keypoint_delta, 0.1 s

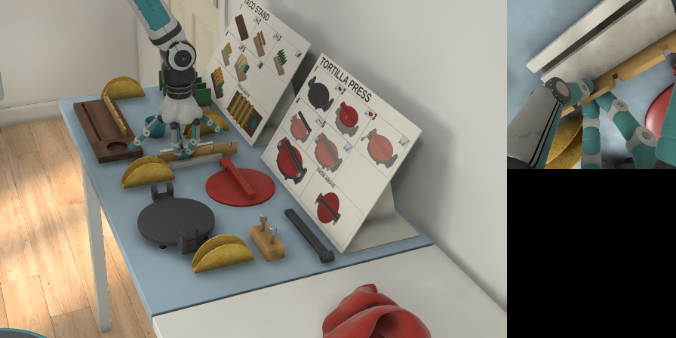R -151 882 1548, 1 100 -2, 39 -3 -92, 6, tips 0 -10 148, 113 -37 129, 7 9 149, -7 9 148, -112 -37 129. Base. Camera 921, 1 51 86, 100 -3 0

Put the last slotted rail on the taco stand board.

R500498500502499495498500506t500520486i495502505m490486488r511486488l505502504 B500500500
